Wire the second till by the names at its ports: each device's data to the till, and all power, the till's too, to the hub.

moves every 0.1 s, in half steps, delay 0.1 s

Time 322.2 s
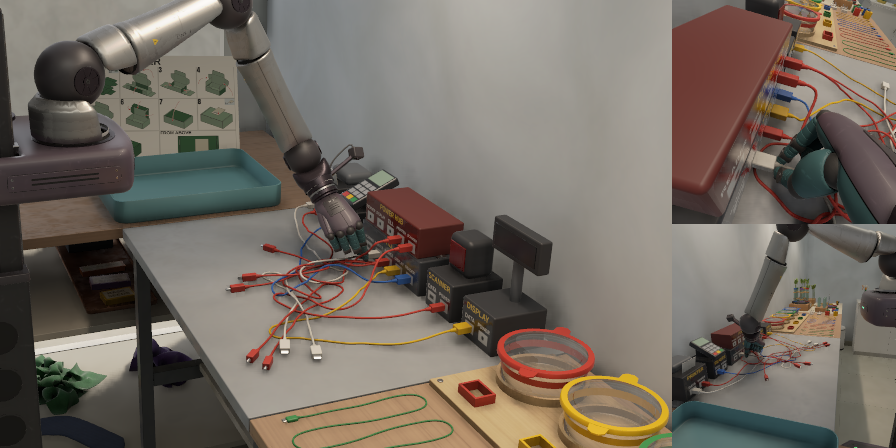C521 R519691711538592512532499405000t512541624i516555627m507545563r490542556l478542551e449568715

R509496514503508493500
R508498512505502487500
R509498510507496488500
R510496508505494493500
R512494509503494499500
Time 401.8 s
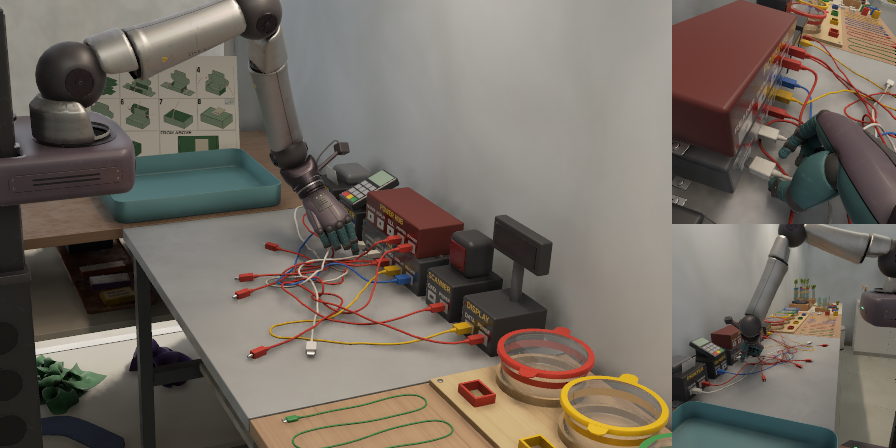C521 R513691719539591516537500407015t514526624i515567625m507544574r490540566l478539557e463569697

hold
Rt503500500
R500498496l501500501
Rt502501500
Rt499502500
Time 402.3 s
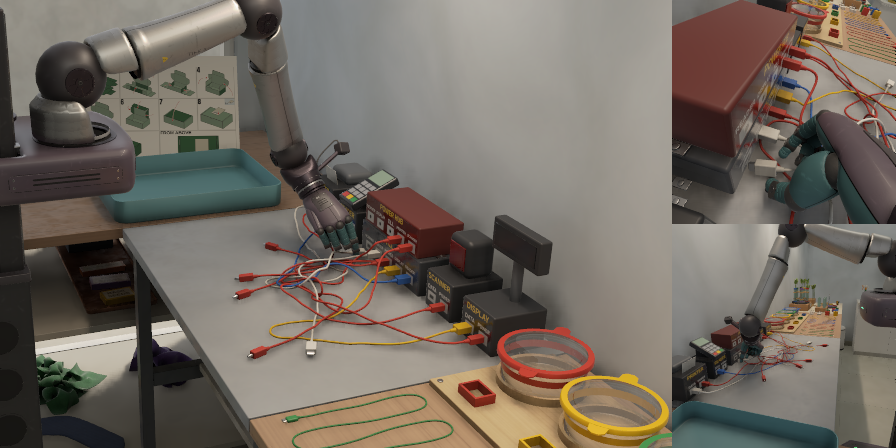C521 R513691719539591516537500407017t517524625i515567625m507544574r490541566l479539559e463569697

hold
hold
hold
R502498501500488500500t500501500i500499500
R505498504500476500500t500502500
R506498507500468500500t500506499i500495499m500500499r500500499l500500499
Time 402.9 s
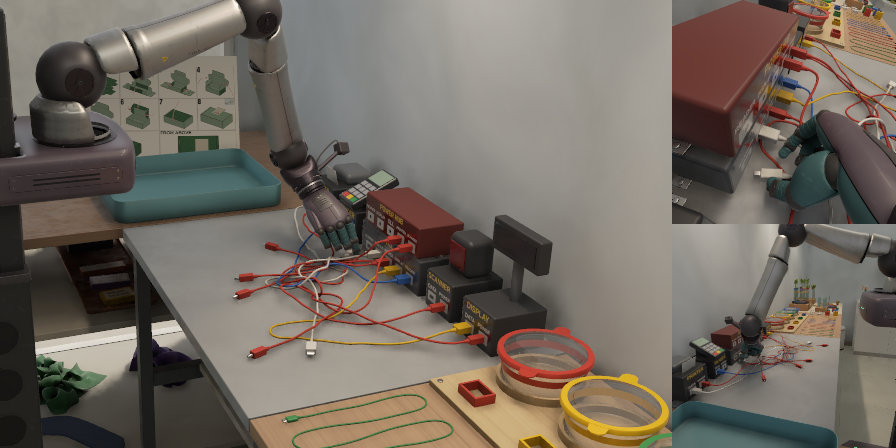C521 R513691720539591517540500408014t515526625i515567625m507544574r490541566l479539560e463568697

R508500507502464501500t500501500i500499500m499500500l500499500
R506502507502464501500t500505499i500495499l500500499e495488502
R506504507500466500500t500499500i500501500m500500501l500500501e495490502
R502508505500474500500
R501510503500484500500t499498500
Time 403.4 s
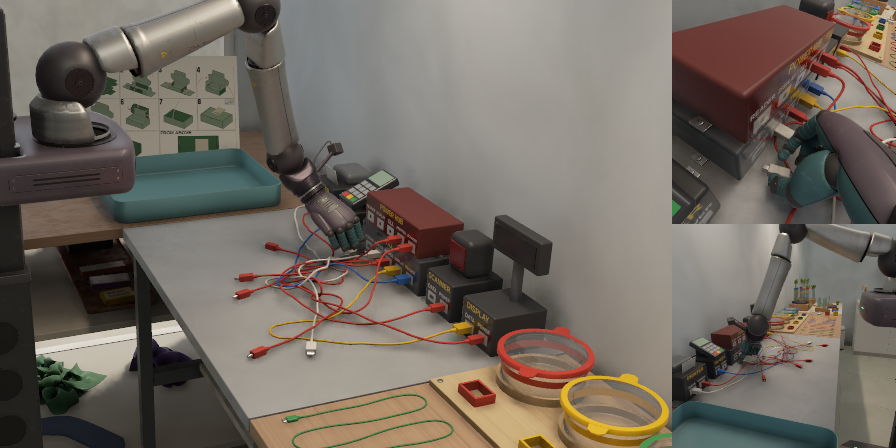C521 R514691722533591526561500421009t516530624i516564625m506544574r490541566l479539559e462566697

R500510500
R499508497
hold
R499502497
hold
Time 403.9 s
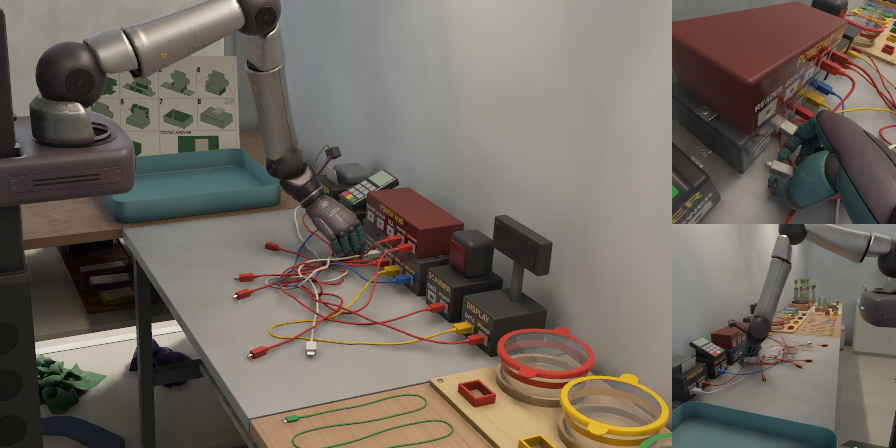C521 R514693722532591528565500424011t515529624i516565625m507544574r490541566l479539560e463567697

hold
Rt500504500i500497500
hold
Rt500504500i500497500
Rt500504500i500496500
hold
Rt500503500i500496500
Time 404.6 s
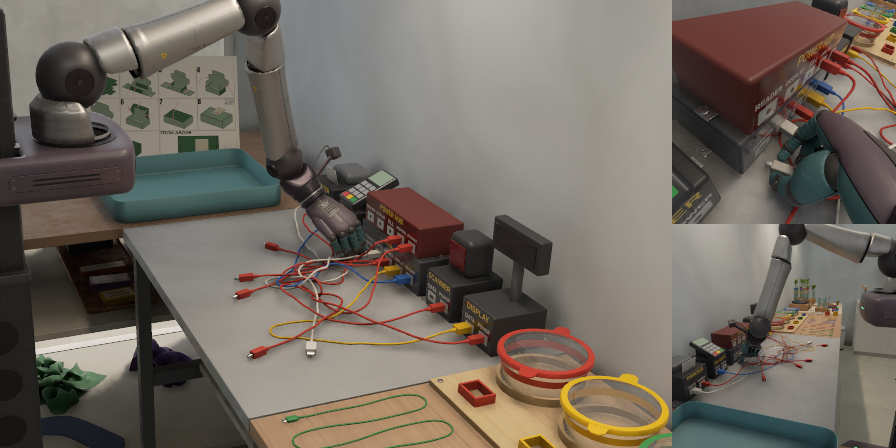C521 R515694722532591528565500424005t515533624i516562625m507544574r490541566l479539560e463567697

Rt500503500i500496500
Rt500501500i500499500
Rt501505498i501495498m500500499r500500499l500500499
Rt501509497i502491497m500500497r500500497l501500497
Rt501510497i502491497
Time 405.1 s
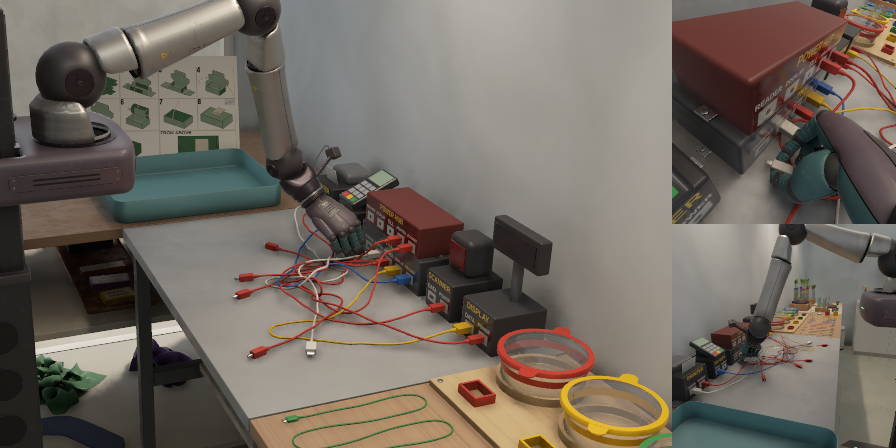C521 R515693722532591528565500424002t515535624i516559625m507544574r490541566l479539560e463567697

Ri501491497m500500497r500500497
Rt501510497m500500497r500500497l501500497
Rm500500497
Rm500500497r500500497
Rm500500497r500500497l500500498
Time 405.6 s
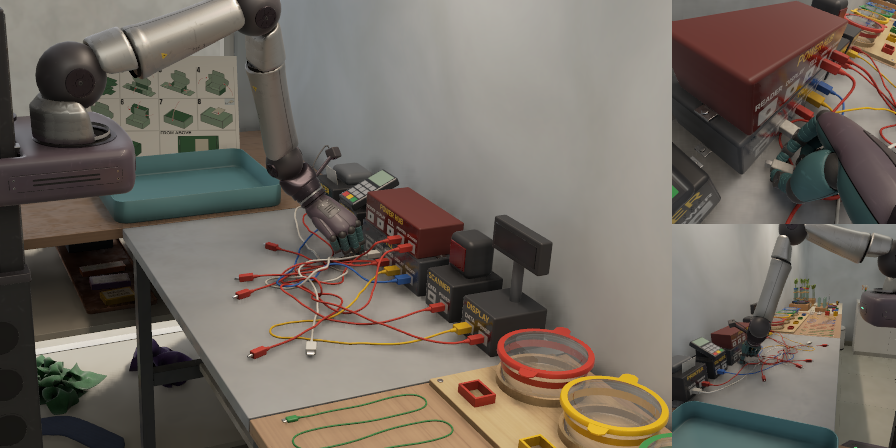C521 R515694722532591528565500424000t515536624i516558625m507544569r490540561l479539555e463567697

R498496499t501511496i502489496m500500497l500500498
R492488503500498500500t502515495i503485495m500500497r500501498
R484476513500496500500i503485494m500500497r500501498l500501498
R473470530500488500500t501515495m500500497
R465470547501478498500i502485494m500501498r499501499
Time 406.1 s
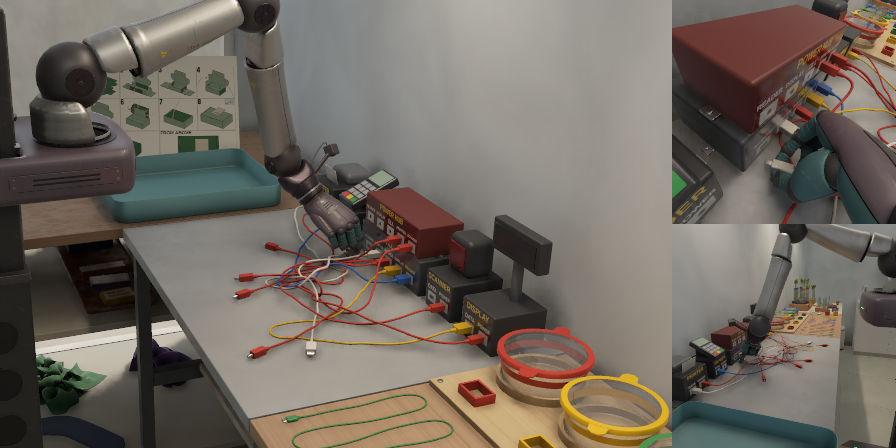C521 R513691724531591528566500425000t515536624i517558625m507544565r490541557l479540552e462566697

R460472560500470500500t502516494r499501499l500501499
R458474565500466500500
R456476569500468500500
R453482572502472501500r500502499l500501500
R454486570502478501500
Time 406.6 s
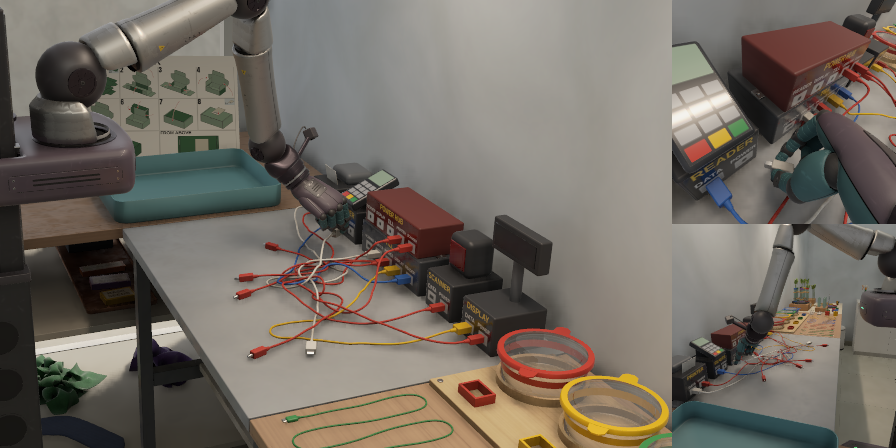C521 R505686737525591534580500440000t515537624i517558625m507545563r490542556l478541551e458560701

R460490564502484501500
R486500525501498498500
R513510482500512500500
R537518443500524500500
R546520430500528500500t504515495
